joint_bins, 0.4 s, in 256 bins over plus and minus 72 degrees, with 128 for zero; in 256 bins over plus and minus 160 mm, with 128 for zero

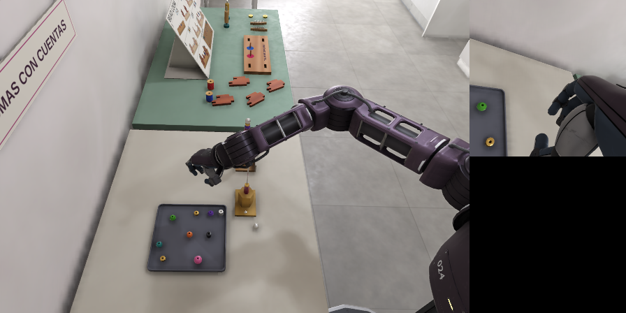R joints 87 45 -93 85 -130 69 -101, 631 -249 141, 8 4 -100, 87 -48 5, 16, tips 14 20 91, 14 59 91, 5 37 63, -8 34 56, -17 33 50. Torso joints 693. Base. Camera 481 272 832, 8 -66 -74, -99 -15 3

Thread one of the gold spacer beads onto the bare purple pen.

113 118 124 116 115 114 137 50 128 128 128 128 128 128 128 128 128 128 128 128 128 128 128 128 128 128 128
